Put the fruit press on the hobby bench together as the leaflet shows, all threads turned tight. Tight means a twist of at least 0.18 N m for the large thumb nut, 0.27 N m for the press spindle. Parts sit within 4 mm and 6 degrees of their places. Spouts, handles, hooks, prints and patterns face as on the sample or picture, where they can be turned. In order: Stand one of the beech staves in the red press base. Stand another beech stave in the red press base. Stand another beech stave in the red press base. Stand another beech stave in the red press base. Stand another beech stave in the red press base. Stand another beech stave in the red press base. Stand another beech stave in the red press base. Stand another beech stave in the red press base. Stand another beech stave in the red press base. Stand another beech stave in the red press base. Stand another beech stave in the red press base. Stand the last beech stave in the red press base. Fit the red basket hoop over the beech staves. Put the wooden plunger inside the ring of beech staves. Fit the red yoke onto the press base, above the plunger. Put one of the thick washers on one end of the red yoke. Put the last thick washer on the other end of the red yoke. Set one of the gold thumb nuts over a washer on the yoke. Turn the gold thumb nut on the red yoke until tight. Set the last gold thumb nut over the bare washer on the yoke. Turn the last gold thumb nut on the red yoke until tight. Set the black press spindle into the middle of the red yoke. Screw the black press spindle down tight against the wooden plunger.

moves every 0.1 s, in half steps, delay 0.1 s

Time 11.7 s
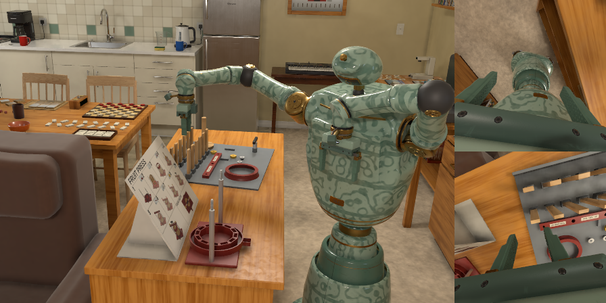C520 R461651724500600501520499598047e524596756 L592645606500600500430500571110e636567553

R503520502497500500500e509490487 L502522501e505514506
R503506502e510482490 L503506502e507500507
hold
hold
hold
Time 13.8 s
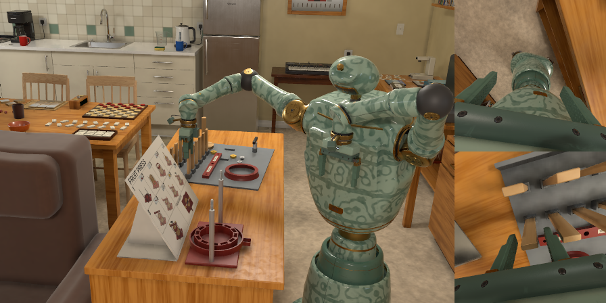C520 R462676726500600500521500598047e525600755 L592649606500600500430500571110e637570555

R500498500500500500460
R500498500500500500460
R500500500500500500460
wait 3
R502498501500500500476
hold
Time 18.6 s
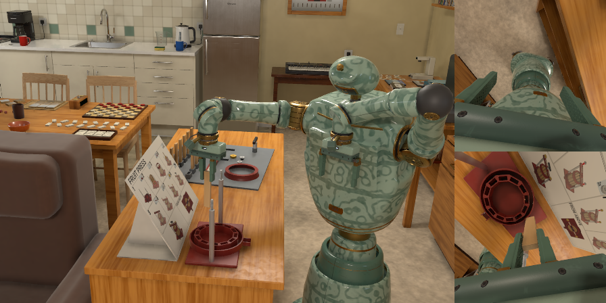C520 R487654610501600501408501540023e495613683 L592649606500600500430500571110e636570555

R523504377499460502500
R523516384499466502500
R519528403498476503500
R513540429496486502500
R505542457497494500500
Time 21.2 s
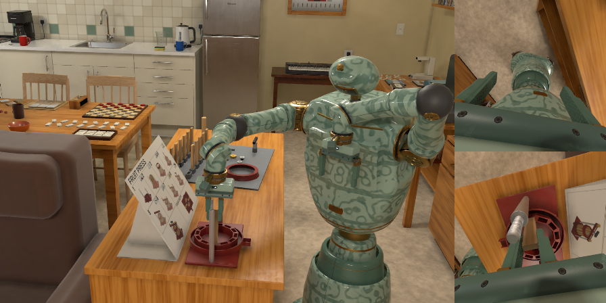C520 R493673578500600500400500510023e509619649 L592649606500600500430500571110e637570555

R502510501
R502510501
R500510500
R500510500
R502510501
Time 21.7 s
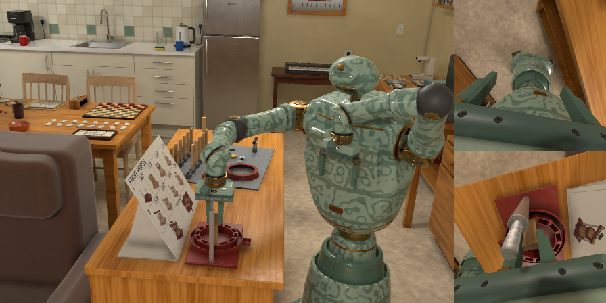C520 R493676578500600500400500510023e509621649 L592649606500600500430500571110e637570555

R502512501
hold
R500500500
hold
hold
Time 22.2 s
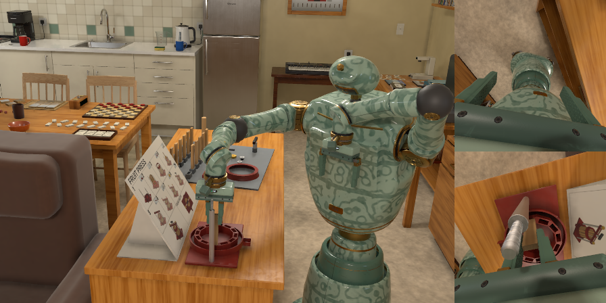C520 R494676578500600500400500510023e509621649 L592649606500600500430500571110e636570555

hold
hold
hold
R502500501500500500523
hold
hold
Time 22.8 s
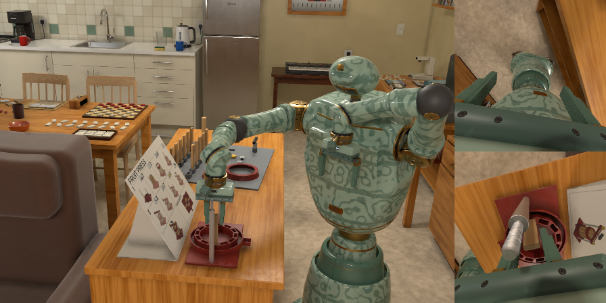C520 R494676578500600500400500510046e509621649 L592649606500600500430500571110e637570555

hold
R500492500
R500484500
R500466500
R502444501
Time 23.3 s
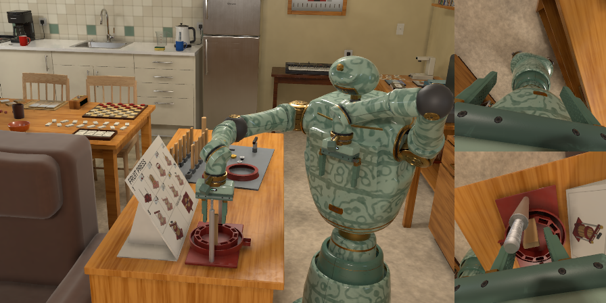C520 R494674578500600500400500510046e509620649 L592649606500600500430500571110e637570555

R499430512
R496432527500504500500
R489444554500510500500
R483462583500518500500
R476478608500526500500
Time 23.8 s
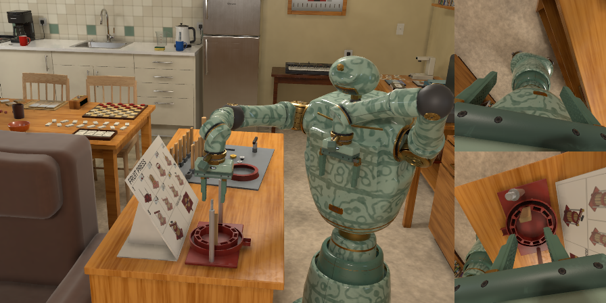C520 R492658586500600500401500514046e506611654 L592649606500600500430500571110e637570555

R472492620501534498500
R471502621501540498500
R468508622501542498500
R464512621501540498500
R461514622501540498500e490526612
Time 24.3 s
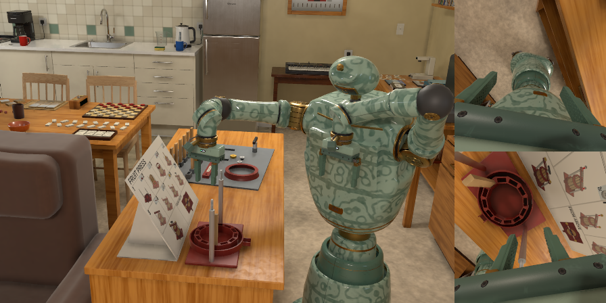C520 R484657616499600500411500545046e494612683 L592649606500600500430500571110e637570554

R459514621501542498500e499524609
R459512621500542500500
R461506619500540500500
R462502620501540498500
R462498620501540498500
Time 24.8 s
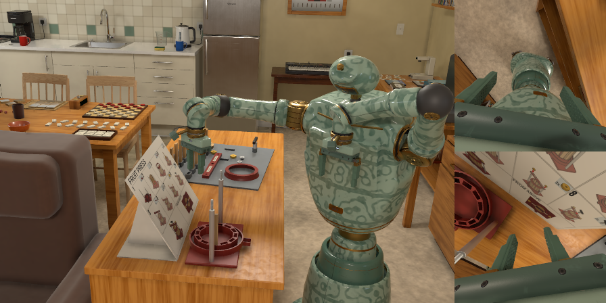C520 R474660647500600499432500573046e495617712 L592649606500600500430500571110e637570555

R462494620500540500500
R462490620502540501500
R462488620503540500500
R461488619501540498500
R459488618500540500500
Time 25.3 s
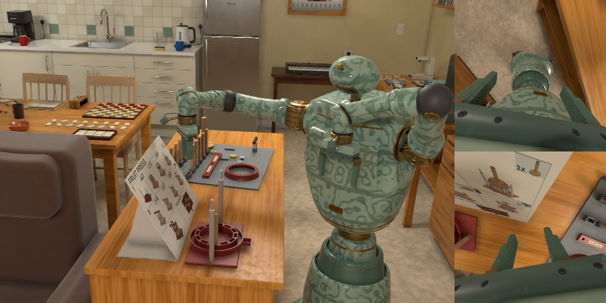C520 R465658675500600500460500591046e503618734 L592649606500600500430500571110e637570555

R457486617500540500500
R456486615502540501500
R453488616502540501500
R453490616502540501500
R456500611500536500500
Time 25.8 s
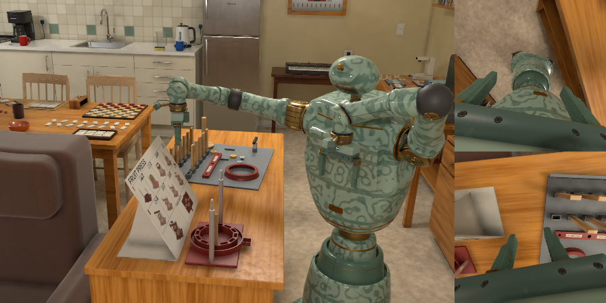C520 R453655708500600500498500600046e510619745 L592649606500600500430500571110e637570555

R459514601500530500500
R465534581502524501500
R475558556502516501500
R485572531502508501500
R494574513
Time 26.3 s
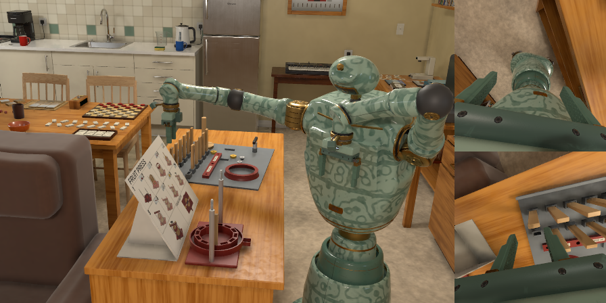C520 R444663729500600499521500598046e512620748 L592649606500600500430500571110e637570555

R499562502
R500544500
R500524500
hold
hold
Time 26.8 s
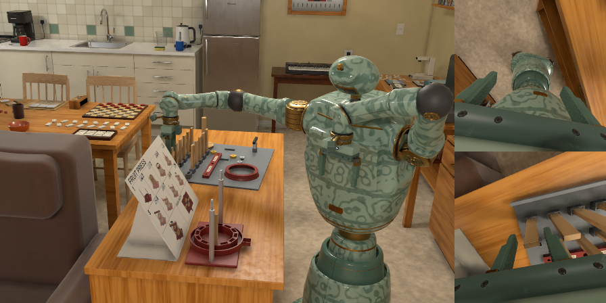C520 R444675730500600500521500598046e513621749 L592649606500600500430500571110e637570555

hold
R501498498500500500460
R500498500500500500460
R500500500500500500460
R500500500500500500490
R502494501500500500490
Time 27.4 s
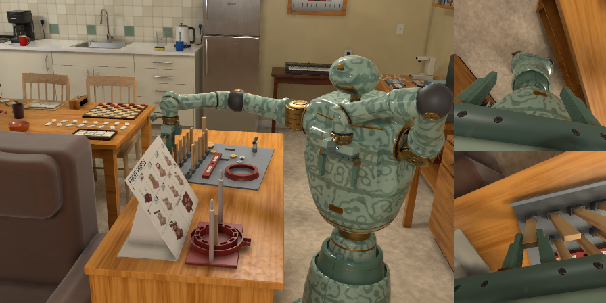C520 R444675730500600500521500598023e513621749 L592649606500600500430500571110e636570555

R502484504500500500490
R502464504
R503442502
R510428490500496500500
R518424471500490500500
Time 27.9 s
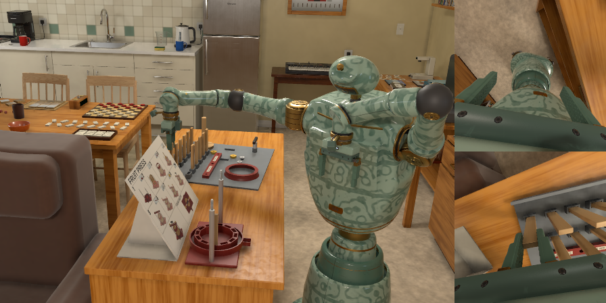C520 R444669731500600500521500598023e513620749 L592649606500600500430500571110e636570555

R531434446501480498500
R543452421501470498500
R556470403500460500500
R562482394500456500500
R564488391500454497500
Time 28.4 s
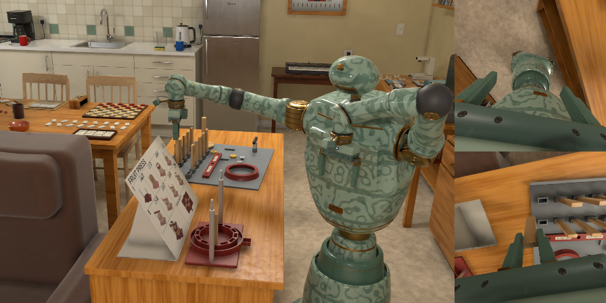C520 R452654715499600501500499600023e513619749 L592649606500600500430500571110e636570555

R562490387500452497500
R559492388498452499500
R554494384498454499500e468492458 Le500502500
R549496381498454499500
R542494378500452500500
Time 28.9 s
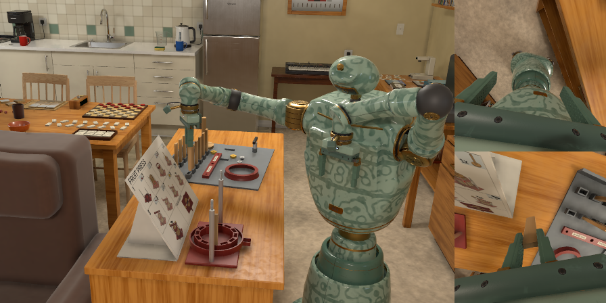C520 R468652687500600500460499592023e508619742 L592649606500600500430500571110e636570555

R534496378501452498500
R526494376498452499500
R520490374498454499500
R514486375500454500500
R512486374500454500500
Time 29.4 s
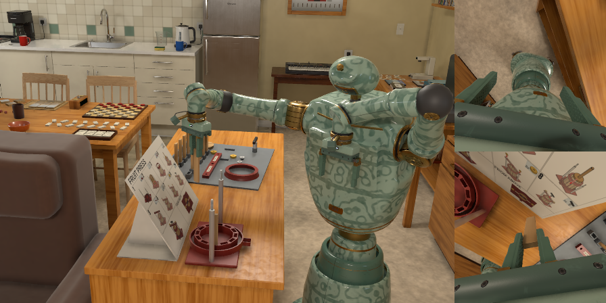C520 R475650655500600500426500567023e497615720 L592649606500600500430500571110e636570555

R517490375499454502500
R531498380499454502500
R549512388499452502500
R564526401497456500500
R574540415498462499500
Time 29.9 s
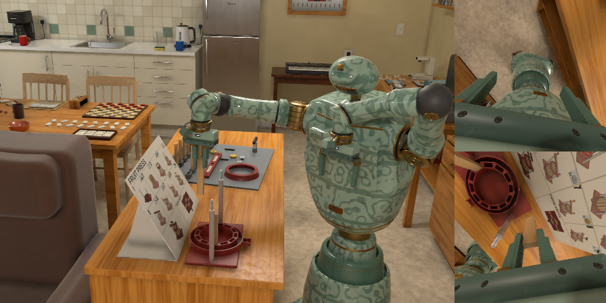C520 R482649624500600501405500531023e494611692 L592649606500600500430500571110e636570555

R568550435498472499500
R550556457500482500500
R530552477498492499500
R513540492
R504522498
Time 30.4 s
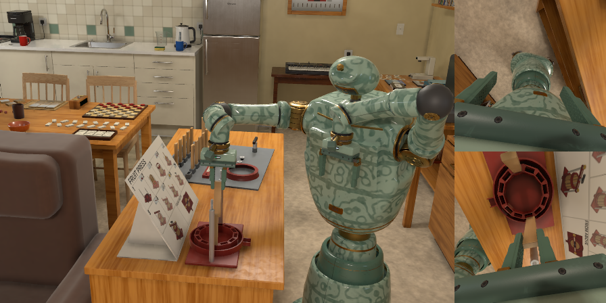C520 R496662609500600500400500510023e495617679 L592649606500600500430500571110e636570555

R502508501
hold
hold
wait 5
R502500501
R503504502
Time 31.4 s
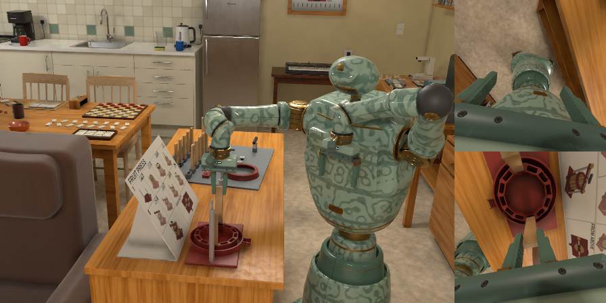C520 R497665609500600500400500510023e495619680 L592649606500600500430500571110e637570555

R503508502
R503510502
R502510501
R502510501
R500512503
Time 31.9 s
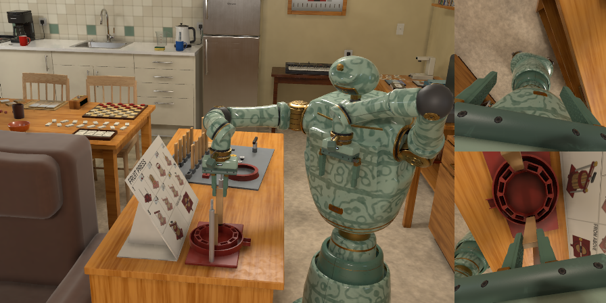C520 R497667609500600500400500510023e495621680 L592649606500600500430500571110e637570555

R500512503
R502512501
R500510500502500501500
R500510500
R502510501
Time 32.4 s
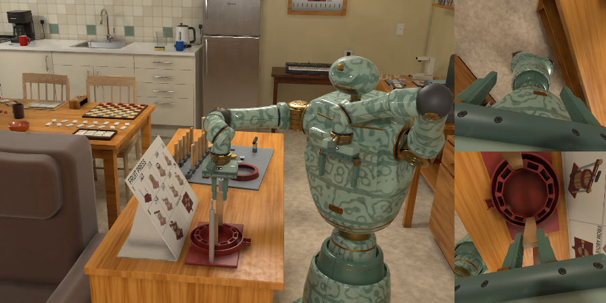C520 R497670609500600500400500510023e495623680 L592649606500600500430500571110e637570555

R502510501
R502510501
R500512500
R500512500
R502510501
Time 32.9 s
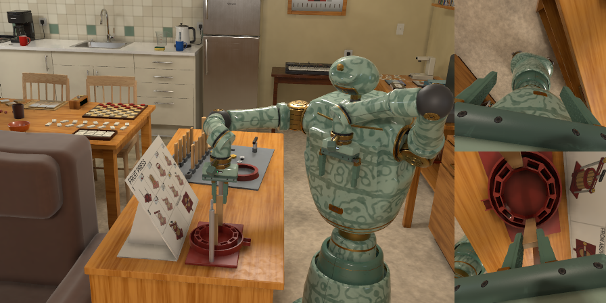C520 R497673609500600500400500510023e495624680 L592649606500600500430500571110e637570555

R502508501
hold
hold
R500500500
hold
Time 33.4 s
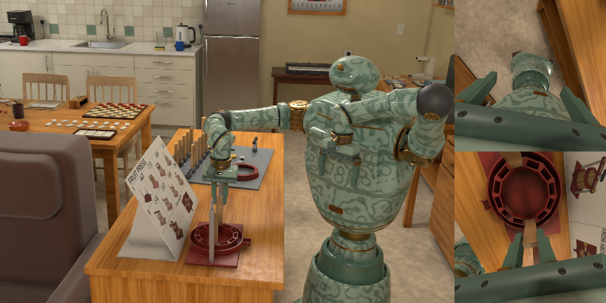C520 R497674609500600500400500510023e495625680 L592649606500600500430500571110e636570555

hold
hold
R500500500499500502511
hold
hold
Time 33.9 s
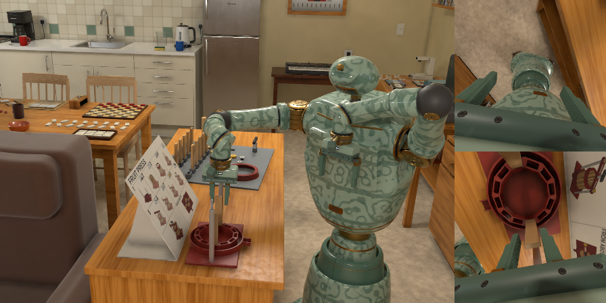C520 R497674609499600500400499510034e495625680 L592649606500600500430500571110e637570555

R502488501
R503474502
R502452504
R498434503
R483426510
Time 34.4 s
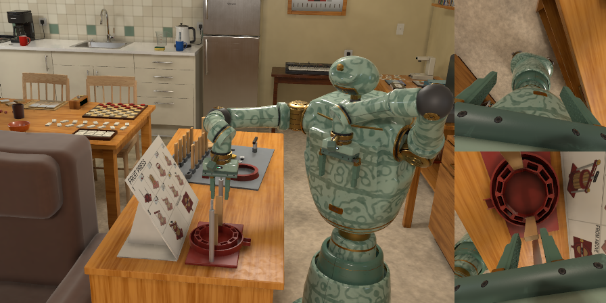C520 R497667609499600500400499510034e495622680 L592649606500600500430500571110e637570555

R463428521501500498500
R436442538
R414460557500502500500
R412480577500504500500
R421494596
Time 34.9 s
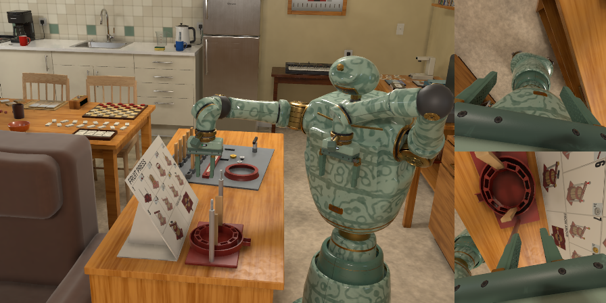C520 R482653618500600500401500511034e494611686 L592649606500600500430500571110e637570555

R443504609502502501500
R463512618502504501500
R479516624
R488518626500504500500
R490516625
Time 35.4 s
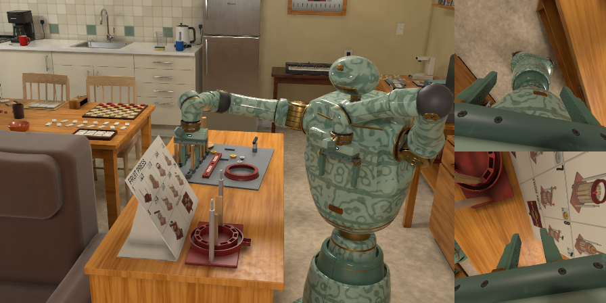C520 R471655648500600500401500513034e495613711 L592649606500600500430500571110e637570554

R489512627
R487506627503504500500
R484502628
R482496627502504501500
R482492627
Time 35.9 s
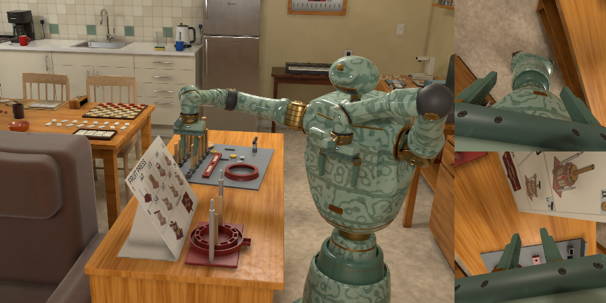C520 R467657681500600500401500516034e505617737 L592649606500600500430500571110e637570554

R485488626500504500500
R487488627501504498500
R489494627
R494500627503502500500
R502510626503504500500e555502543
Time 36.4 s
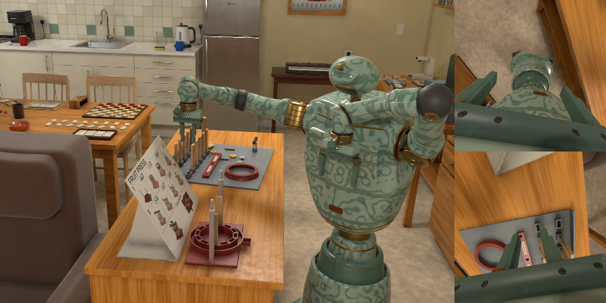C520 R464655713500600499402500518034e517622753 L592649606500600500430500571110e637570554

R506518621e556494542
R507530602
R505544577
R503558544
R502566518500502500500
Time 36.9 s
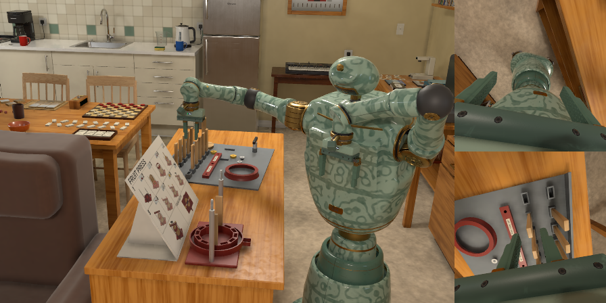C520 R465663739500600500402500520034e530622763 L592649606500600500430500571110e637570554

R500556503
R500538500e502516501
R501518498
hold
hold
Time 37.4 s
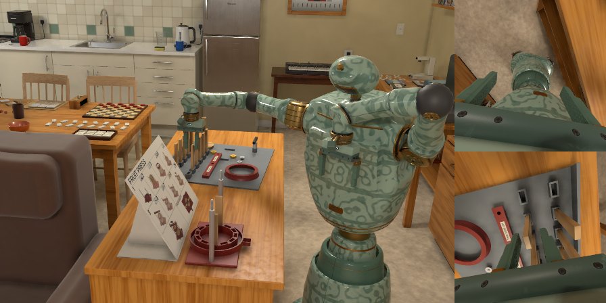C520 R465674740500600500402500521034e532626764 L592649606500600500430500571110e636570555

hold
hold
R504502501
R507506500
R507508500
hold
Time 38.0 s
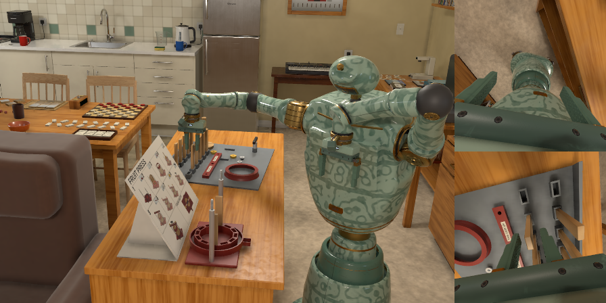C520 R466675740500600500402500521034e533626764 L592649606500600500430500571110e636570555

hold
hold
R503500500500502503466
hold
R500498500500500500500
R500498500
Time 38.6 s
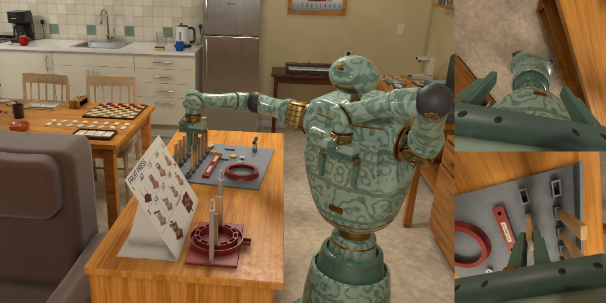C520 R466676740499600500402499522009e534627765 L592649606500600500430500571110e636570555

R500496500
R503488500
R504472501
R506452499500502500500
R506436495
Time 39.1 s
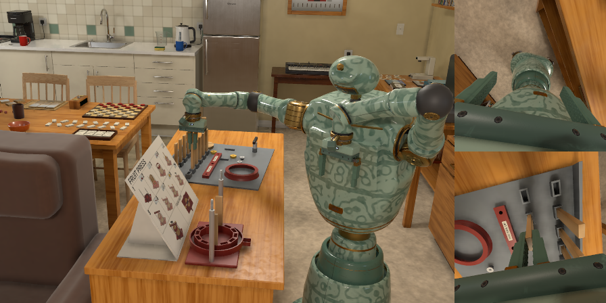C520 R466673740500600500402500521009e534626765 L592649606500600500430500571110e636570555

R512432479500502500500
R523438457500504500500e489490495
R535456432500510500500e492500494
R545472412500514500500e490494493
R551490396498516499500
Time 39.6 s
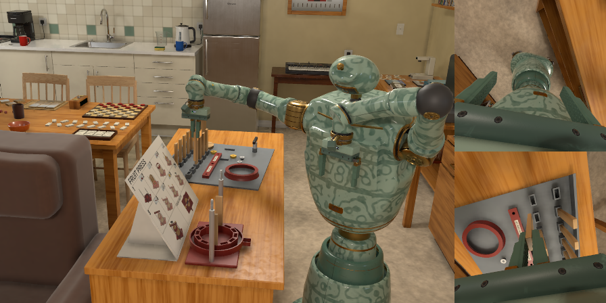C520 R471658732499600500403499525009e532622764 L592649606500600500430500571110e636570555

R551498389498520499500
R550506386498520499500
R546508386498520499500
R544510385498520499500
R544512385498522499500
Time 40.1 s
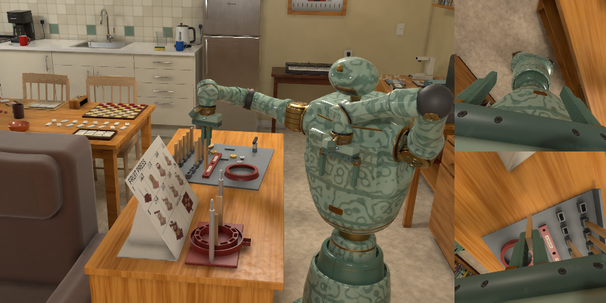C520 R483657704499600501409499541009e525622759 L592649606500600500430500571110e637570555

R543510383497522500500
R543508383497520500500e435482432
R544506382497520498500e433478421
R545504383497520498500e435476411
R544500385497520500500e441478403
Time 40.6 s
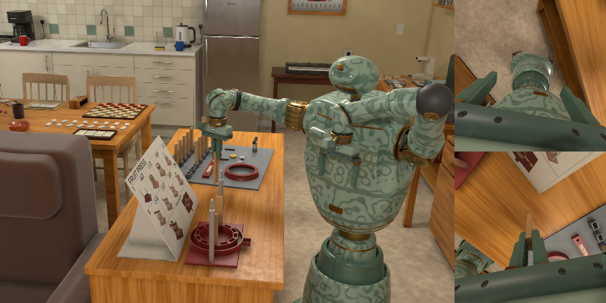C520 R494660674499600501418499557009e508619743 L592649606500600500430500571110e636570555

R543494383497522500500
R543490383498522499500
R541484382498520499500
R537480382498520499500
R531476380497522500500
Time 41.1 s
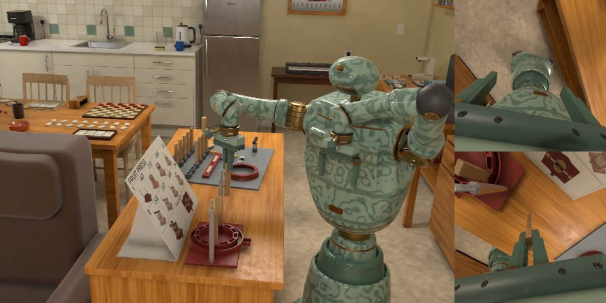C520 R505658645499600501430499571009e495614714 L592649606500600500430500571110e637570555

R522476381497522500500
R513478380497520500500e507476383
R503486377498520499500e517476382
R492492375497520500500e523488387
R481502377497522500500e530496391
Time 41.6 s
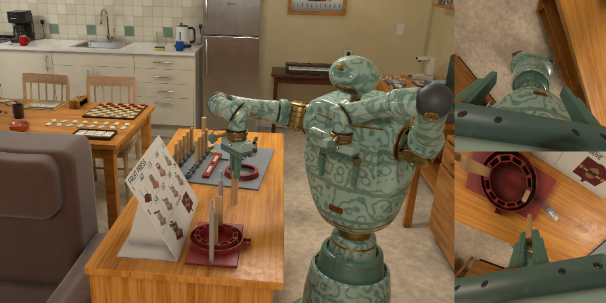C520 R509653614500600501444499583009e495608683 L592649606500600500430500571110e636570555

R476510381499520502500e539500393
R472520387498516503500
R474528401498512503500
R477540428
R482544456
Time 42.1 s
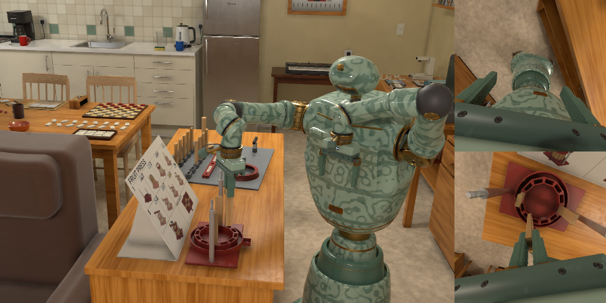C520 R505656587500600501457499590009e505609655 L592649606500600500430500571110e636570555

R489538480
R496524495
R500512500
hold
hold
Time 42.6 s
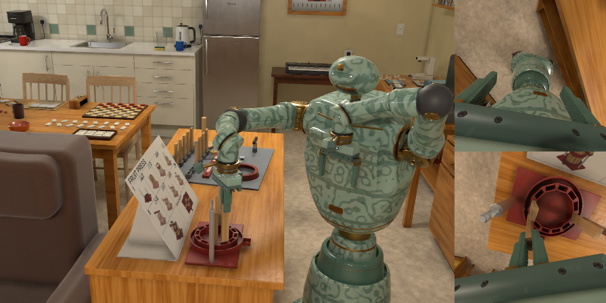C520 R502665579499600500458499591009e508614650 L592649606500600500430500571110e636570555

hold
R499500502498502499500
R498504506
R499506509
R499508509
R498508506
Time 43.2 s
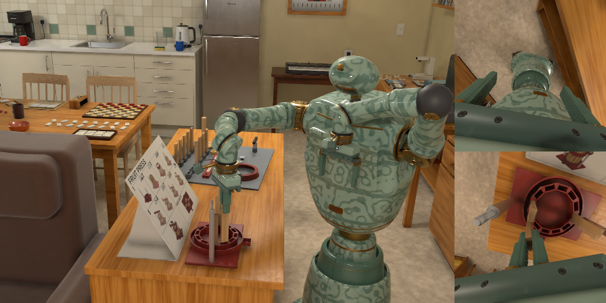C520 R502666579500600500459500591009e507614651 L592649606500600500430500571110e637570555

R500510503
R502510501
R502512501
R500510500
R500510500
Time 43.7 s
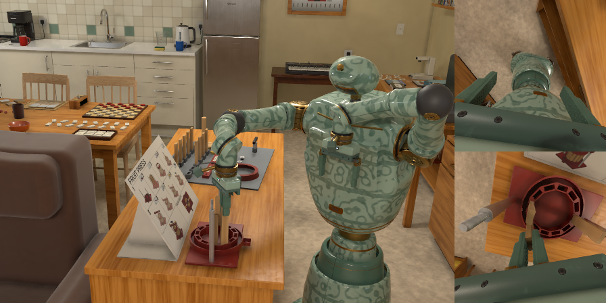C520 R501669580500600500459500591009e507616652 L592649606500600500430500571110e637570555

R500510500
R502512501
R502512501
R502510501
R499510502
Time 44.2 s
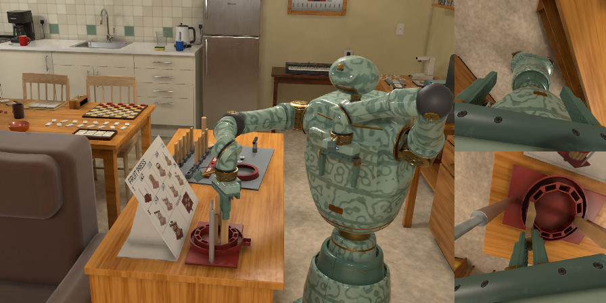C520 R501672580500600500459500591009e507618652 L592649606500600500430500571110e636570555

R499510502
R500510500
R502510501
R502510501
hold
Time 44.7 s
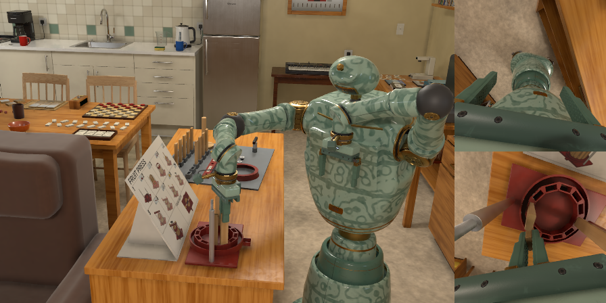C520 R501674580500600500459500591009e507619652 L592649606500600500430500571110e636570555

R500510500
R500500500
hold
hold
hold
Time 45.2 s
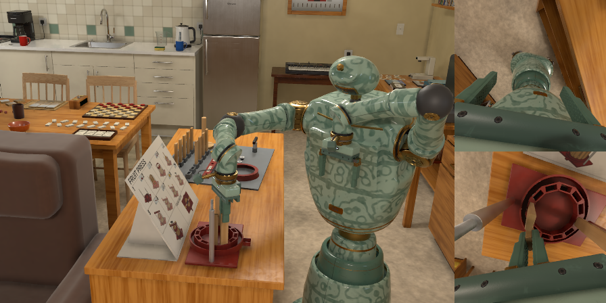C520 R501674580500600500459500591009e507619652 L592649606500600500430500571110e636570555

hold
hold
R500500500500500500525
hold
hold
hold
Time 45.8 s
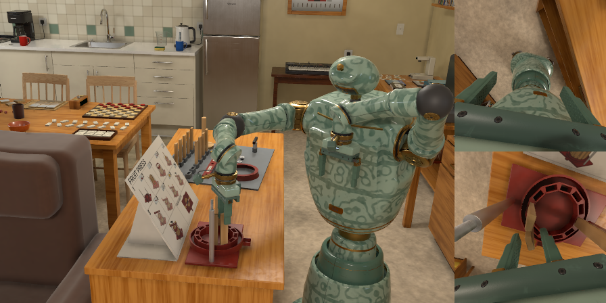C520 R501674580500600500459500591034e507619652 L592649606500600500430500571110e637570555

R502494501
R502484501
R502468501
R500446503
R498432510
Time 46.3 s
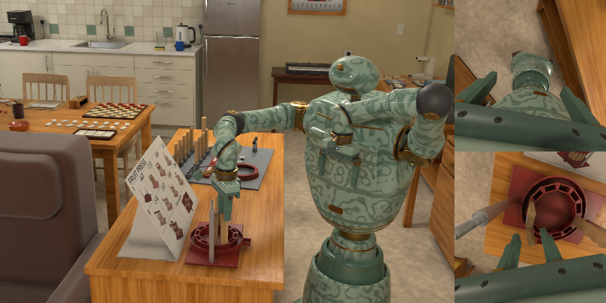C520 R501671580500600500459500591034e507617652 L592649606500600500430500571110e637570555

R492430526
R484442550501496498500
R472462578501490498500
R464484600500486500500
R460500613500482500500
